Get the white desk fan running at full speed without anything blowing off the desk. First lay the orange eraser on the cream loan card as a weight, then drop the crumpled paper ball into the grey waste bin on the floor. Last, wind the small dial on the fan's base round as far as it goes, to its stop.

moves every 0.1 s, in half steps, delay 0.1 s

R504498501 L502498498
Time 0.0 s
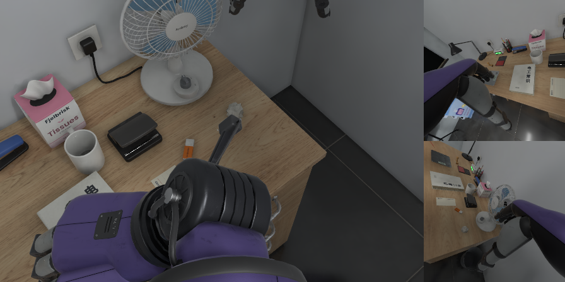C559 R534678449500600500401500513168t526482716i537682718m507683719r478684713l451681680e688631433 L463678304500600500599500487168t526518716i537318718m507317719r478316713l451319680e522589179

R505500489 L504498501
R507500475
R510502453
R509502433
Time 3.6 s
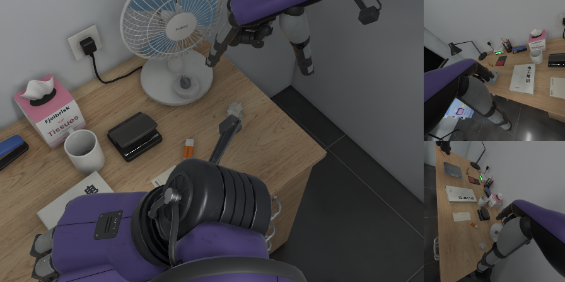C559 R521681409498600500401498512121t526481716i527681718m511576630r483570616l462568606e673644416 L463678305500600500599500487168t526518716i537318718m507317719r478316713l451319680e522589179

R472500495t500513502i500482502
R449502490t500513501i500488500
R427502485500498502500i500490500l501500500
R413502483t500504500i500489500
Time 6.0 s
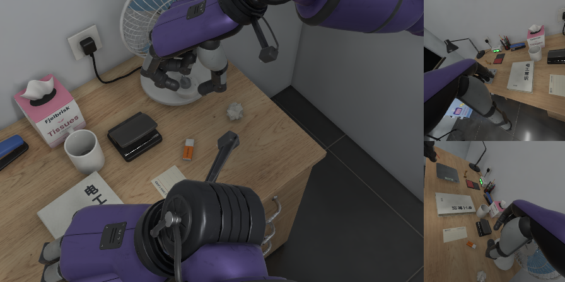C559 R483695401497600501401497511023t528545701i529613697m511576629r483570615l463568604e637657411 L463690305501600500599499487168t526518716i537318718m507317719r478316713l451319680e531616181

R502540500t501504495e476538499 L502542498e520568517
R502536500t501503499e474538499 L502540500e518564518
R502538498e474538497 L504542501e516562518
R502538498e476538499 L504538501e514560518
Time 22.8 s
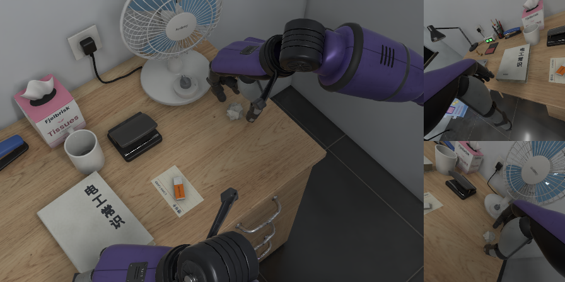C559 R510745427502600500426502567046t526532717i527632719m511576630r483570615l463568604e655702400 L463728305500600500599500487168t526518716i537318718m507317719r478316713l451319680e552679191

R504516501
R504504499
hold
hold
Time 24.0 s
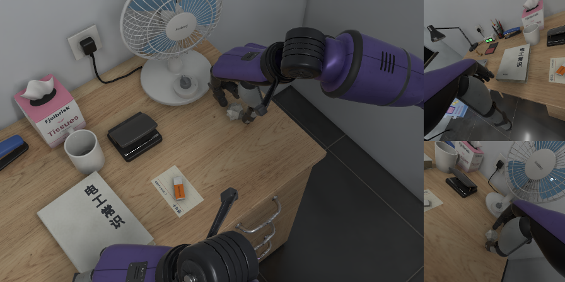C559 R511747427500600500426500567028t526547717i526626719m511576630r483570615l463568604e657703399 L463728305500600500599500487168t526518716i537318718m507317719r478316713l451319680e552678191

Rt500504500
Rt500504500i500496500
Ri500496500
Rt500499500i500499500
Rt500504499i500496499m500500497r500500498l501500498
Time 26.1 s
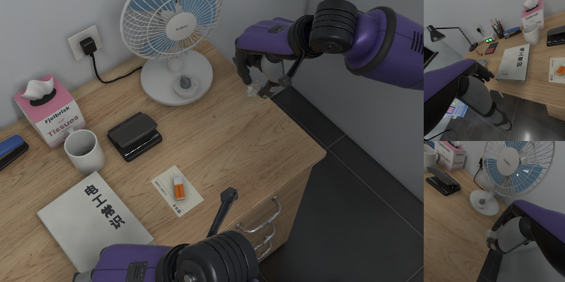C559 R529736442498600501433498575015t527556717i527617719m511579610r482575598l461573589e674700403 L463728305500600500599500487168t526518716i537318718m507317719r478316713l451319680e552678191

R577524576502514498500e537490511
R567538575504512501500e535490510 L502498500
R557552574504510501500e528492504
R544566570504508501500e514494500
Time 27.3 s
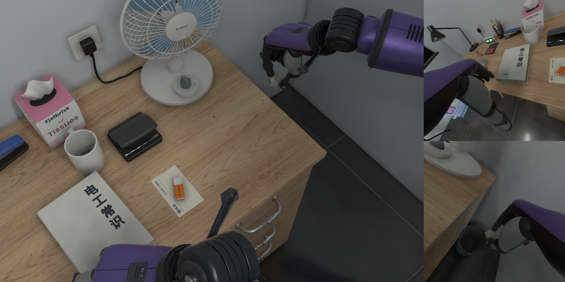C559 R545782480494600498437498578014t526557717i527615718m511579609r482575598l461573589e684695409 L463728305500600500599500487168t526518716i537318718m507317719r478316713l451319680e552679191

R482594534505496511500
R484594534503496510500
R482594534503496508500
R480594534505496509500
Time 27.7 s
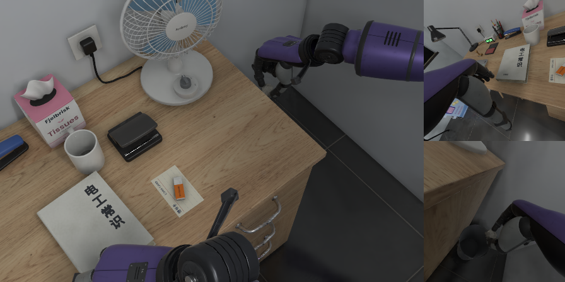C559 R540804488491599496434497575014t526557717i527615718m511579609r482575598l461573589e674695415 L463727305500600500599500487168t526518716i537318718m507317719r478316713l451319680e552679191

R482592534505496509500
R484586532503496508500
R484576530503498508500
R487554525503500506500
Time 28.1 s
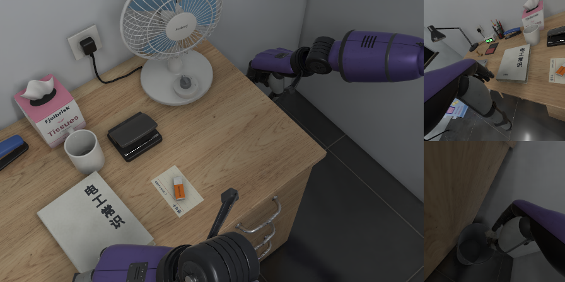C559 R535825495488599494430496571014t526557717i527615718m511579609r482575598l461573589e658691424 L463727305500600501599500487168t526518716i537318718m507317719r478316713l451319680e552679191

R492534517505500505500
R497514512
hold
hold
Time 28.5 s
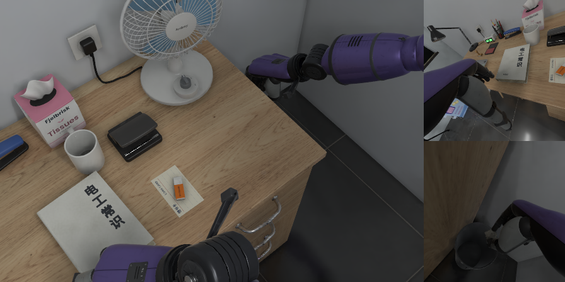C559 R533833498485599494429494571014t526557717i527615718m511579609r482575598l461573589e651689427 L463728305500600500599500487168t526518716i537318718m507317719r478316713l451319680e552678191

hold
hold
hold
R502496498t501505499i501496499
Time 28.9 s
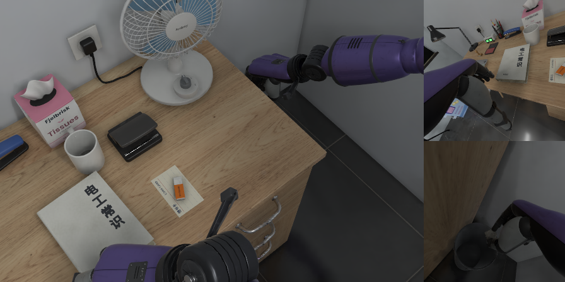C559 R533833499485599495430493571014t526557717i527615718m511579609r482575598l461573589e651690425 L463728305500600500599500487168t526518716i537318718m507317719r478316713l451319680e552678191

R502494498t500501500i500499500l500500501
R502494498t500499500i500501500l500500501
R500494498t500497500i500503500l501500500
Rt500496500i500504500l501500500
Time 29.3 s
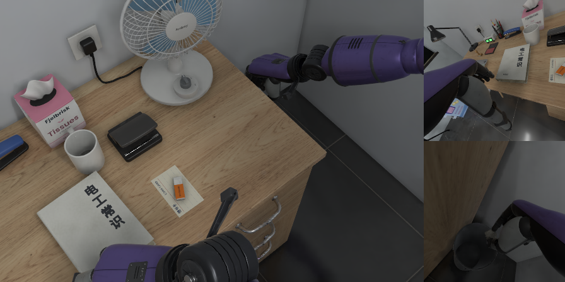C559 R533832499485599496430493571015t526556717i527616719m511579609r482575598l461573589e652690425 L463728305500600500599500487168t526518716i537318718m507317719r478316713l451319680e552678191

Rt500491500i500507500m500499503r500499502l501499502
Rt500485500i500509500m500499510r500500506
Ri500506500m500496513r500499507l501498505
Ri499502501m500498513r501494508l502497509
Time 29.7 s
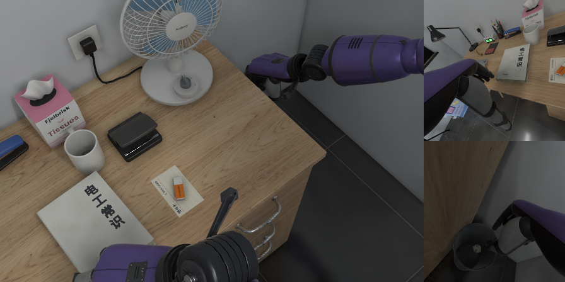C559 R533832499485599496430493571032t526543717i527625719m511577616r482574602l461572591e652690425 L463728305500600500599500487168t526518716i537318718m507317719r478316713l451319680e552678191

Rt500497501m500500510r501495507l500498506
R502496496r501497506
Ri500499500m500501504r500500504l501500503
Rr499500504l501500503
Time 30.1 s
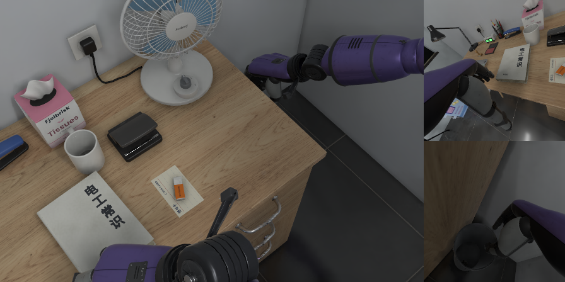C559 R533832499485599496430493571037t526538718i526627720m511576628r483569611l461570598e652691425 L463728305500600500599500487168t526518716i537318718m507317719r478316713l451319680e552678191

Rr499500503l501500503
Rr500501503l501500503
Rr500501502
R501488496500502500500l501499502
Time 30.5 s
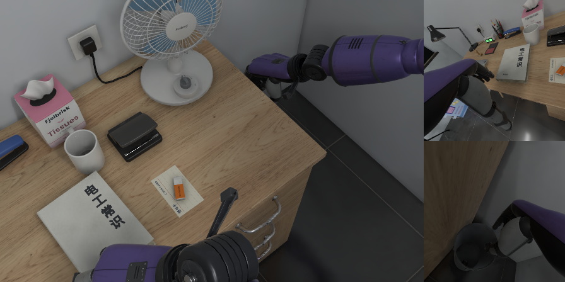C559 R533832499485599496430493571037t526538718i526626720m511576629r483570615l463569603e652691425 L463728305500600500599500487168t526518716i537318718m507317719r478316713l451319680e552678191

R503470494498504502500
R505448493496506503500
R509426493495510505500
R507410491495512507500e545510479
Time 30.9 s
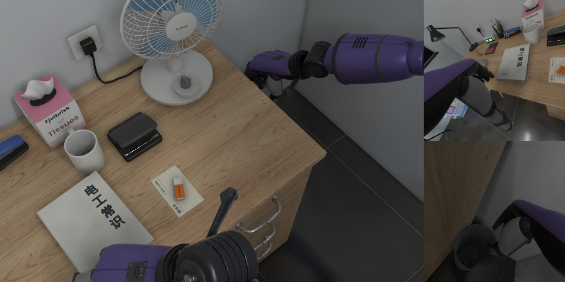C559 R534823498484598495433493574037t526538718i526626720m511576630r483570616l463569604e662693420 L463728305500600500599500487168t526518716i537318718m507317719r478316713l451319680e552678191

R507402489493514507500e543508481
R507398489493514509500e535506480
R507398489493512509500
R507398489493512507500
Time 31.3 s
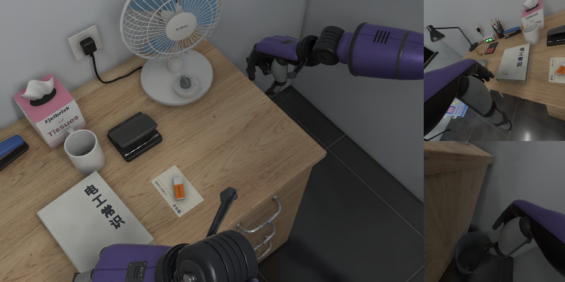C559 R535804497477597494442491581037t526538718i526626720m511576630r483570616l463569604e673695415 L463728305501600500599499487168t526518716i537318718m507317719r478316713l451319680e551678192

R505398489491512507500
R505398489491512509500
R505398489493512509500
R507398489493512507500
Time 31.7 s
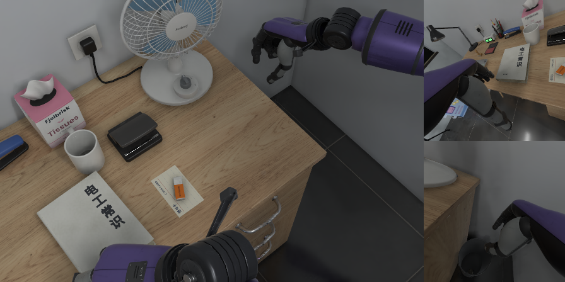C559 R537778494469595494454491588037t526538718i526626720m511576630r483570616l463569604e684697405 L463728305500600500599500487168t526518716i537318718m507317719r478316713l451319680e552678192

R507396489493512507500
R505396489493512507500e489506493
R504398484495514509500e483508490
R497400477495516511500
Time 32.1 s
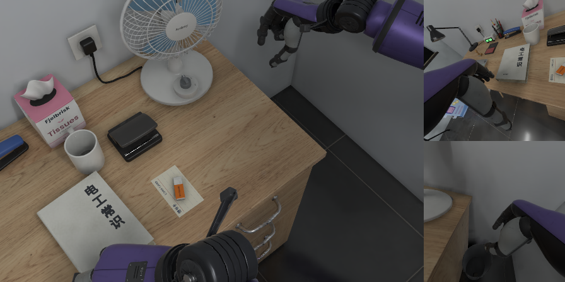C559 R538754492461592495466490593037t526538718i526626720m511576630r483570616l463569604e686699399 L463728305500600500599500487168t526518716i537318718m507317719r478316713l451319680e552678192

R486404466494520513500
R470416454494522515500e430530445
R457432440496526516500e441522460
R446452431498528518500e452514480
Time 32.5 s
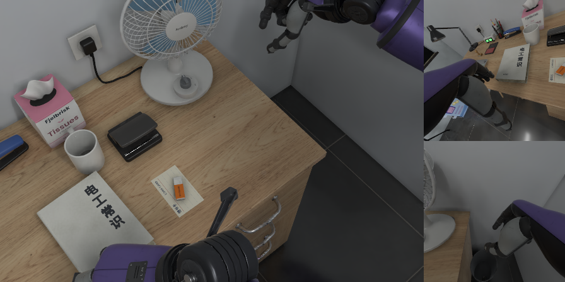C559 R534734484450587500484491598037t526538718i526626720m511576630r483570616l463569604e679704386 L463728304500600500599500487168t526518716i537318718m507317719r478316713l451319680e552678191

R437472424498526518500e453512486
R430490419500524518500e449510491
R426502416500524518500e444508499
R424512416500524518500e437506506
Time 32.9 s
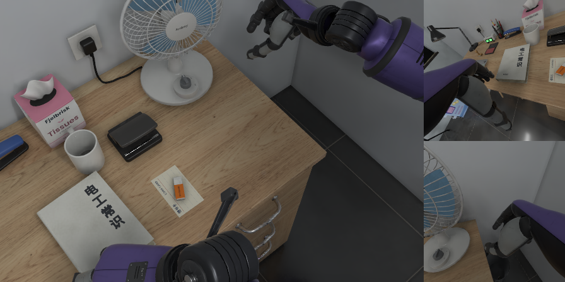C559 R520728469440579514508489599037t526538718i526626720m511576630r483570616l463569604e673706379 L463728305500600500599500487168t526518716i537318718m507317719r478316713l451319680e552679191

R424514416502522516500e430504513
R424514416502520516500e421502522
R422514416502520516500e408500529
R425514420500520514500e398494538
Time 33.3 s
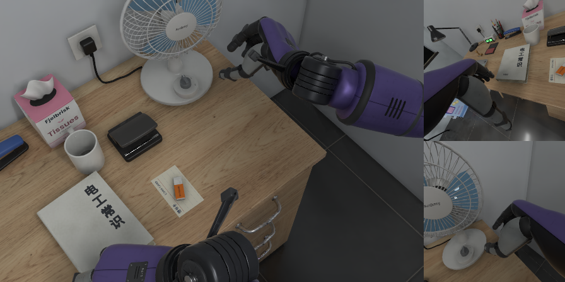C559 R503730451434569530530488595037t526538718i526626720m511576630r483570616l463569604e659707380 L463728305500600500599500487168t526518716i537318718m507317719r478316713l451319680e552679191

R433512427500518512500e394488545
R445508443501512508500e404486544
R461506461499506506500e424488525
R478502479496500501500e451492508
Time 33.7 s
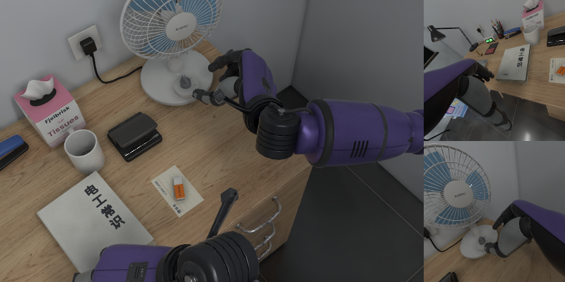C559 R490732438434560544546487588037t526538718i526626720m511576630r483570616l463569604e642706385 L463728305500600500599500487168t526518716i537318718m507317719r478316713l451319680e552679191

R493500491494496499500
hold
hold
hold
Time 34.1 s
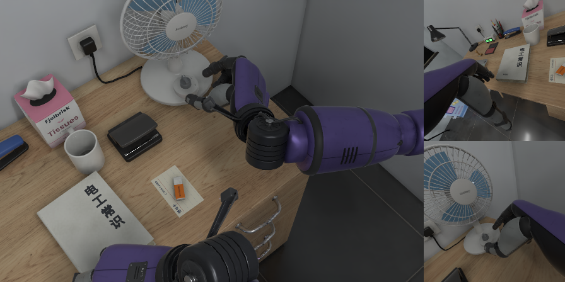C559 R488733436433561543547489588037t526538718i526626720m511576630r483570616l463569604e641705385 L463728305500600500599500487168t526518716i537318718m507317719r478316713l451319680e552678191

hold
R502500498
hold
hold
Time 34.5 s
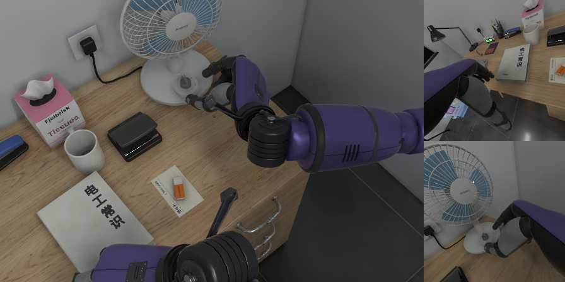C559 R488733436433561542546489588037t526538718i526626720m511576630r483570616l463569604e642705386 L463728305500600500599500487168t526518716i537318718m507317719r478316713l451319680e552678191

hold
R492502499
R480506497
R470512496e444490511
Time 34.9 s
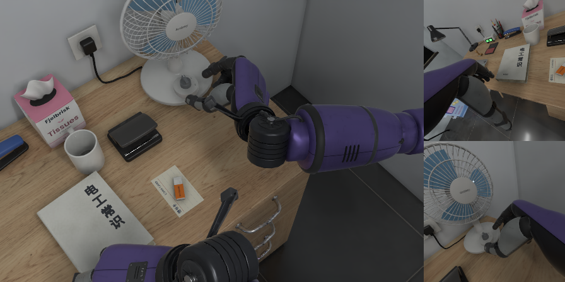C559 R487734436433561542546489588037t526538718i526626720m511576630r483570616l463569604e640705385 L463727305500600500599500487168t526518716i537318718m507317719r478316713l451319680e552678191

R469516494e438484528
R474512499e445486519
R482510496e458490501
R491502493
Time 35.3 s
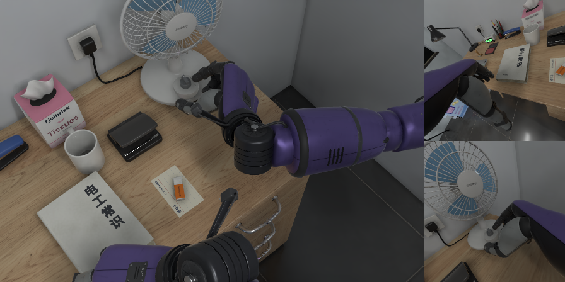C559 R480737435433560543547489588037t526538718i526626720m511576630r483570616l463569604e633703388 L463728305500600500599500487168t526518716i537318718m507317719r478316713l451319680e552678191

R497498490
R497498490
R497498490
R495498491
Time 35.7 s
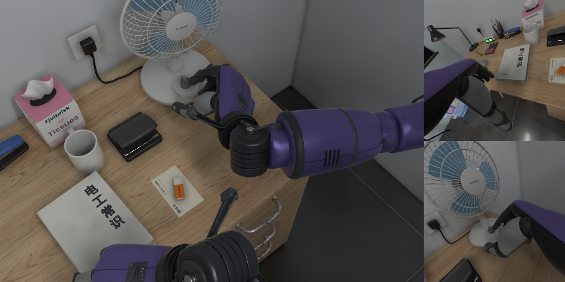C559 R479737433433561542546489588037t526538718i526626720m511576630r483570616l463569604e632703387 L463728305500600500599500487168t526518716i537318718m507317719r478316713l451319680e552678191

R493498491
R493498493
R493498493
R493498493
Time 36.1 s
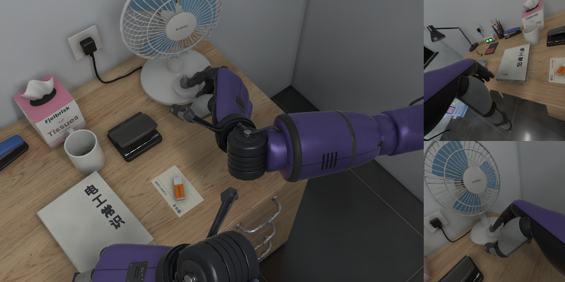C559 R477737431433561542546489588037t526538718i526627720m511576630r483570616l463569604e630703386 L463728305500600500599500487168t526518716i537318718m507317719r478316713l451319680e552678191

R493498495
R492498497i500498500
R492498497i500499500
R492498499
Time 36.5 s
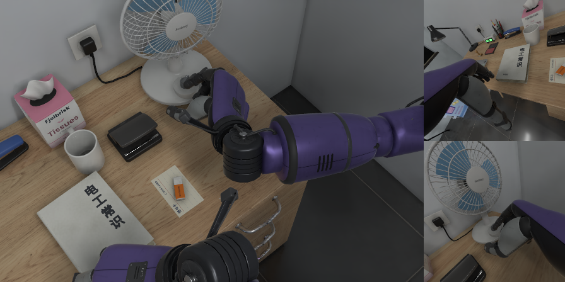C559 R475737430433561542546489588037t526538718i526626720m511576630r483570616l463569604e628703385 L463728305500600500599500487168t526518716i537318718m507317719r478316713l451319680e552678191

R492498501
R492498503
R492498503
R494498503
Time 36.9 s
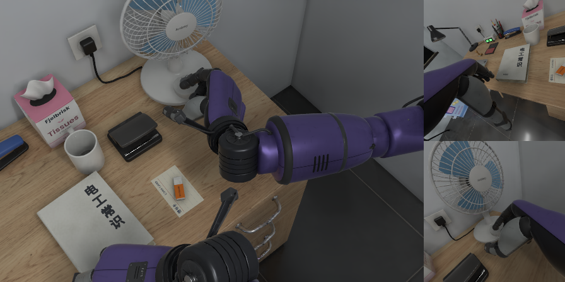C559 R473737430433561542546489588037t526538718i526625720m511576630r483570616l463569604e626703385 L463728305500600500599500487168t526518716i537318718m507317719r478316713l451319680e552678191

R495498505i500501500
R495498505
R495498507
R497498508
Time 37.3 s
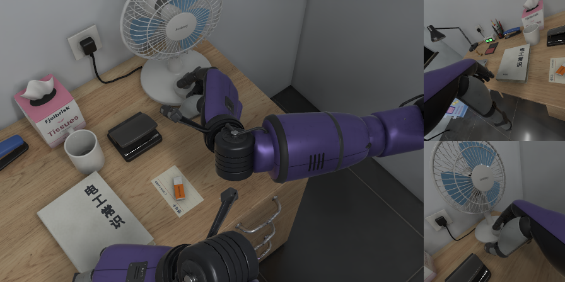C559 R471737431433561542546489588037t526538718i526626720m511576630r483570616l463569604e624702385 L463728305500600500599500487168t526518716i537318718m507317719r478316713l451319680e552678191

R497498508
hold
hold
hold
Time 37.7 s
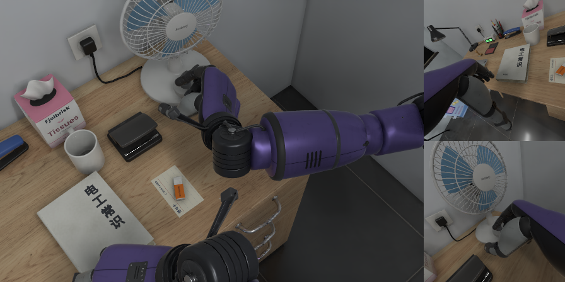C559 R470737433433561542546489588037t526538718i526626720m511576630r483570616l463569604e623702385 L463728305500600500599500487168t526518716i537318718m507317719r478316713l451319680e552678191

hold
hold
hold
hold
